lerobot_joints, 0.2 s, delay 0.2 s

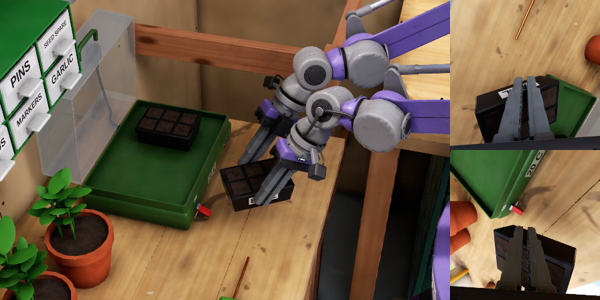R joints -21 -2 108 11 50 -105, 446 50 123, 45 37 -82, -71 -40 -57, 6. L joints -17 -15 105 -25 62 -32, 389 138 121, 45 22 -87, 71 50 49, 6. Torso joints 289. Camera 152 1106 1120, 23 -72 -66, -96 -29 -2
{"right_j1.pos": -21.2, "right_j2.pos": -2.5, "right_j3.pos": 108.1, "right_j4.pos": 10.7, "right_j5.pos": 49.7, "right_j6.pos": -105.4, "right_grip.pos": 7, "left_j1.pos": -16.6, "left_j2.pos": -15.5, "left_j3.pos": 105.3, "left_j4.pos": -24.7, "left_j5.pos": 61.6, "left_j6.pos": -32.1, "left_grip.pos": 7, "t1.pos": 289.2}

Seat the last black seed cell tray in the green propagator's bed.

{"right_j1.pos": -19.9, "right_j2.pos": 6.3, "right_j3.pos": 105.8, "right_j4.pos": 3.3, "right_j5.pos": 47.9, "right_j6.pos": -91.3, "right_grip.pos": 10, "left_j1.pos": -10.8, "left_j2.pos": -2.4, "left_j3.pos": 104.9, "left_j4.pos": -15.5, "left_j5.pos": 55.0, "left_j6.pos": -52.4, "left_grip.pos": 10, "t1.pos": 289.2}
